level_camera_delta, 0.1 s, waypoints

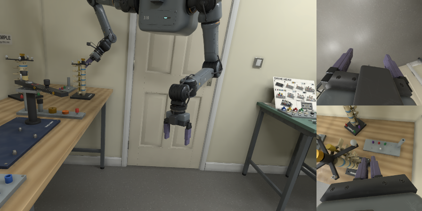R -532 174 1422, -61 74 -28, -42 -1 91, 14. L 123 372 749, 9 99 -6, -79 11 60, 94. Base. Camera 1213, 3 29 96, 99 -11 0

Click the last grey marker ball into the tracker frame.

R518479487499493500486 L500500500500499500500 B500500500
